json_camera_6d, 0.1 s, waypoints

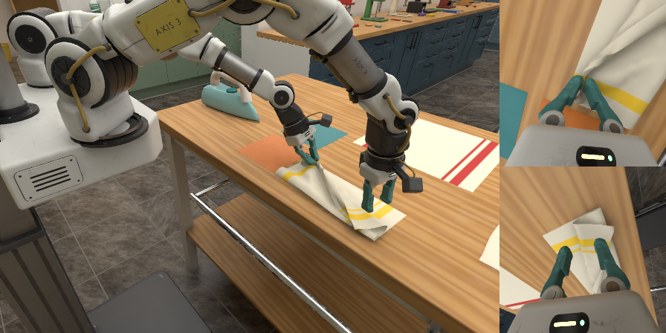R 259 68 625, 10 84 54, -89 31 -33, 34. L 169 -20 833, 47 82 33, -67 57 -47, 1. Camera 1344, 0 -84 -54
{"right": {"position": [0.259, 0.068, 0.625], "rotation": [0.445, 0.448, -0.775, -0.890, 0.314, -0.329], "gripper": 0.034}, "left": {"position": [0.169, -0.020, 0.833], "rotation": [0.577, 0.002, -0.817, -0.671, 0.571, -0.473], "gripper": 0.001}}

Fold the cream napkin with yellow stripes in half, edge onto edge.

{"right": {"position": [0.211, 0.088, 0.609], "rotation": [0.280, 0.520, -0.807, -0.960, 0.157, -0.232], "gripper": 0.034}, "left": {"position": [0.169, -0.020, 0.832], "rotation": [0.577, 0.002, -0.817, -0.671, 0.571, -0.473], "gripper": 0.000}}
